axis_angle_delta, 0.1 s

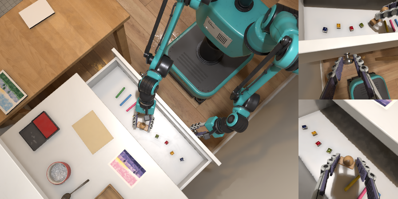R 713 101 714, 48 35 -81, 59 -80 0, 56. L 542 291 700, 43 -27 -86, 0 -95 30, 32. Camera 754 186 1933, -12 -13 -98, -74 67 0

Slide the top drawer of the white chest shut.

right position: -0.3 -0.2 0.7
left position: 0.0 -0.1 0.0; rotation: -0.86 0.37 0.34 0.6; gripper: 0.0
